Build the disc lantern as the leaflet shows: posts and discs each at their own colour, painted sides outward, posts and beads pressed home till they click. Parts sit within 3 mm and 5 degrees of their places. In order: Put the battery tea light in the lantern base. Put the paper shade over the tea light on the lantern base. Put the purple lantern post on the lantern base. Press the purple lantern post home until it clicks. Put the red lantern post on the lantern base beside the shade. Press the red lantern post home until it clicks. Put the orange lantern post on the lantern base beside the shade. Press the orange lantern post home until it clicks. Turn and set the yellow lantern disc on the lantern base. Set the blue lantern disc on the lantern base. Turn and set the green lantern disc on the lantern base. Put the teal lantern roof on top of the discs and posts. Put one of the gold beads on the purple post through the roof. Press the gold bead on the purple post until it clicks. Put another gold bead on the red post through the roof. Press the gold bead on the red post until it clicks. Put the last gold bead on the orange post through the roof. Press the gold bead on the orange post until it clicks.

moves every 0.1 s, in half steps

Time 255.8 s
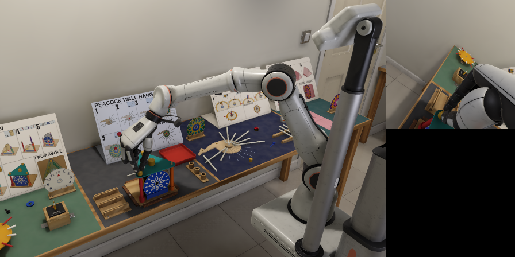C529 R451686510499600499416499445000t521556677i524575679m509562606r486557594l470555584e570592500

R502524501t501507497i501492497m500500498r500500499l500501499
R503524499m500500496r500500497l500501497
R503524499m500500496r500500496
Rt501509498i501492498m500500496r500500496l501501497
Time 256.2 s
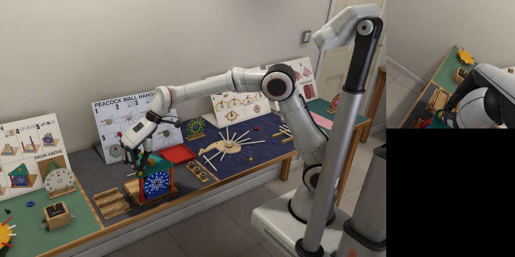C529 R451687510499600499416499445000t521556676i523574678m509562602r486558591l469556582e570592500

Rt501510498i502491498m500500497
Rt501511497i502490497m500500497r499501497l501501498
R503508499t501508497i501493497m500500499r499501499l500500499
R503482499t501496499i499507500m500500502r500500502l500499501
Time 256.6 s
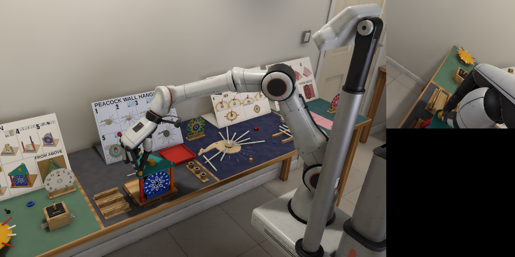C529 R451686510499600500416499445000t521556677i524573678m509562599r486558588l470557579e570592500

R518458505t501485500i498521500m500500506l500500502
R545438516t500479501i498525501m500500503r500500503l500500502
R573452528t499482501i498519500m500500503r500500503l500500502
R591486533i499509500m500500502r500500503l500500502
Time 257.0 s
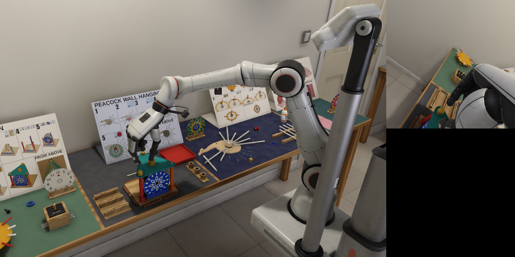C529 R460677513499600500416499445021t521537677i522596679m509562603r486558591l469556582e579587499

R599512536
R602520538r500499501l501499502
R602522538l501499501
R601522537l501499501
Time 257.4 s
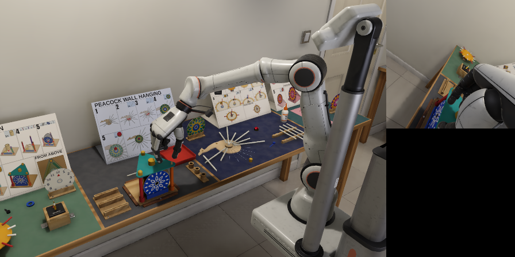C529 R481681522498600499416498445025t521534677i522599678m509562605r486557594l470556584e592582497

R602524538501500496500
R603524541
R599524543
R597524546
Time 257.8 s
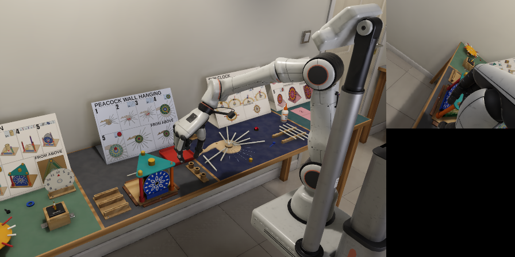C529 R502686530498600499416498445025t521534677i522599678m509562605r486557594l470555584e602580494

R594524550
R594524554
R592524557
R590524559
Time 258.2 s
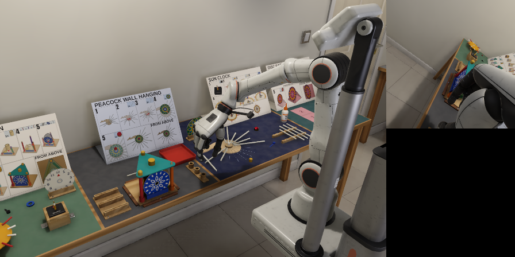C529 R522691542498600499416498445025t521534677i522599678m509562605r486557594l470555585e606579494

R589524561
R587524564
R583524566
R581526569502500494500
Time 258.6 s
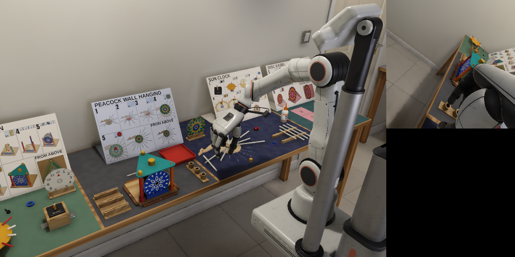C529 R540696555497600499416497445025t521534677i522599678m509562605r486557594l470555585e607580499

R579524573
R579524573
R580524574
R580524574
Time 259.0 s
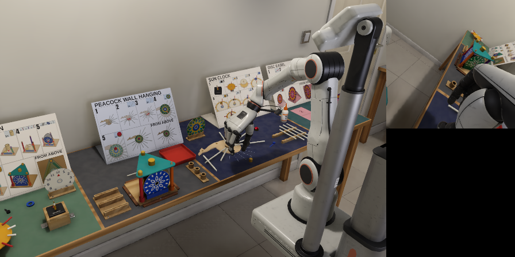C529 R557701571498600499416498446025t521534677i522599678m509562605r486557594l470555585e607583510

R576524573
R576524573
R565526561
R543530539
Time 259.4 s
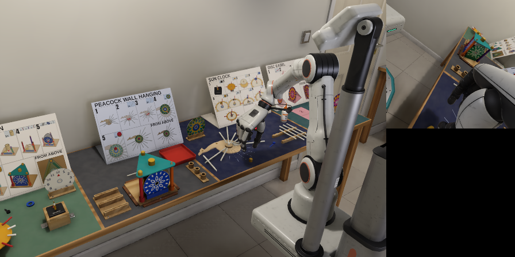C529 R573707586499600499416498446025t521534677i522599678m509562605r486557594l470555585e610587523

R521526519
hold
R502500501
R501498498
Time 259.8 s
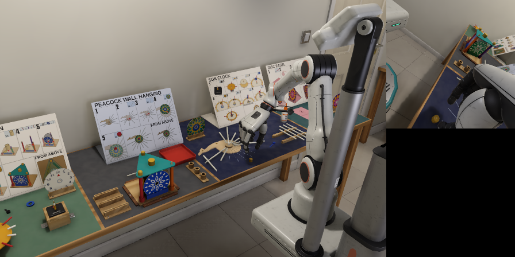C529 R575710589500600500416499445025t521534677i522599678m509562605r486557594l470555585e610589526

hold
hold
hold
R499500497
hold
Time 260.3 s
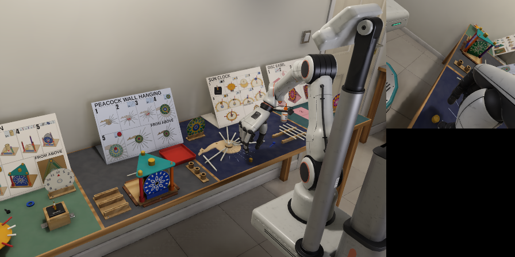C529 R575710589500600500416500445025t521534677i522599678m509562605r486557594l470555585e610589526

hold
hold
R498516499
R496534499
R497542498
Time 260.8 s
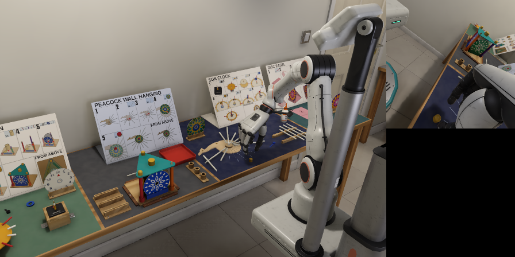C529 R575714589500600500416500445025t521534677i522599678m509562605r486557594l470555585e610590528

R498540499
R500534500
R501528498
R501524498
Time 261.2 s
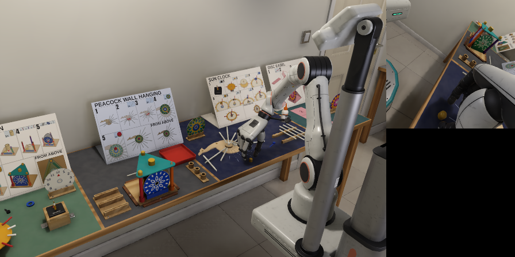C529 R574722589500600499416500445025t521534677i522599678m509562605r486557594l470555585e609593532

R501520498
R501512498
hold
hold
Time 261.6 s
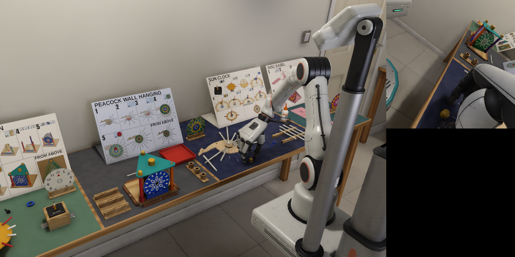C529 R574725589500600500416499445025t521534677i522599678m509562605r486557594l470555585e609593534

R501498498
R504496498
hold
R501496498
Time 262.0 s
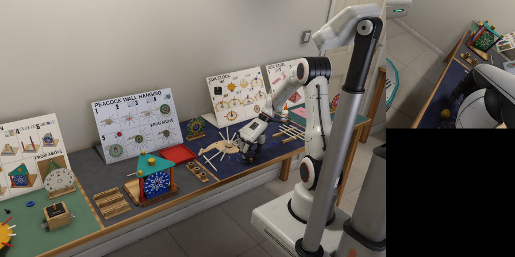C529 R575724589500600500416500445025t521534677i522599678m509562605r486557594l470555585e609593533

hold
hold
Rt500504500i499496500
Rt500506500i499494500
Rt500506500i500494500
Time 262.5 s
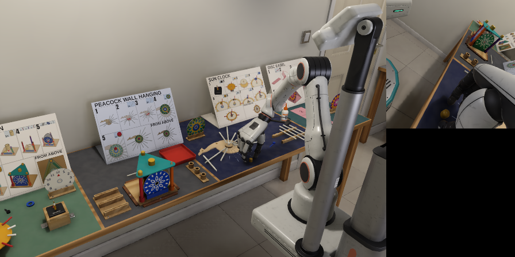C529 R574724589500600500416500445021t521537677i521596678m509562605r486557594l470555585e609593533

Rt500505500i500493500
Rt500505500i501493500
Rt500505500i501493500
Rt500505500i501493500
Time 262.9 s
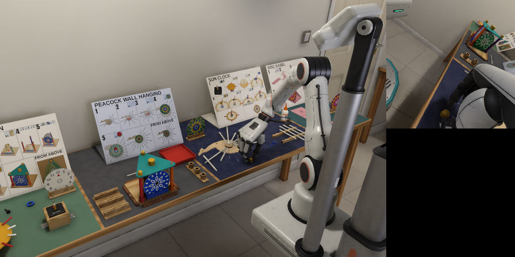C529 R574724589500600500416500445010t521544677i522588679m509562605r486557594l470555585e609593533

Rt500505500i501493500
Rt500505500i501493500
Rt500505500i501493500
Rt500504498i500495498
